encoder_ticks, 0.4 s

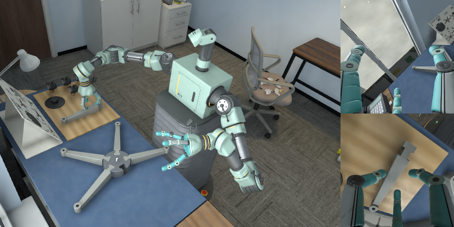R joints 62 66 -59 98 128 -126 -16, 435 -437 86, -10 0 -99, 1 100 0, 57, tips 0 -36 147, 32 18 147, -32 19 147. L joints 25 54 7 144 -144 71 -85, 477 248 367, 88 -47 -8, -47 -88 -4, 142, tips 0 82 147, 71 -41 147, -71 -41 147. Torso joints 338. Base. Camera 992 732 1172, -55 -51 -66, -75 65 12
2758,2804,1374,3163,3501,609,1864,57,0,-36,147,32,18,147,-32,19,147,2327,2658,2130,3689,415,2851,1085,142,0,82,147,71,-41,147,-71,-41,147,338,0,0,2048

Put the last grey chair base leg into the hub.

2694,2795,1392,3155,3426,673,1818,57,0,-37,146,32,19,147,-32,19,147,2327,2658,2130,3689,415,2851,1084,142,0,82,147,71,-41,147,-71,-41,147,338,0,0,2048
